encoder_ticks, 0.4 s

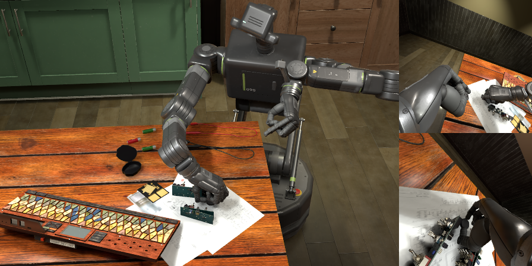R joints 103 6 -40 34 80 -95 -83, 718 -65 16, 17 5 -98, -24 97 0, 11, tips 18 27 107, 18 64 108, 6 44 68, -10 41 60, -22 40 55. L joints 139 43 -89 129 56 -83 151, 566 76 201, 55 -61 -57, -74 -67 0, 0, tips 21 -44 80, 17 -47 124, 6 -44 74, -10 -40 66, -22 -38 60. Torso joints 74. Camera 1745 180 1142, -75 -20 -63, -25 97 -2
3225,2115,1588,2437,2960,972,1104,11,18,27,107,18,64,108,6,44,68,-10,41,60,-22,40,55,3628,2533,1032,3511,2683,1098,3766,0,21,-44,80,17,-47,124,6,-44,74,-10,-40,66,-22,-38,60,74

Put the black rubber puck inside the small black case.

3283,2098,1598,2386,2960,943,1105,8,18,29,106,18,60,106,6,44,67,-10,41,60,-21,40,55,3628,2533,1032,3511,2683,1098,3766,0,21,-44,81,18,-48,125,6,-44,74,-10,-40,66,-22,-38,60,74
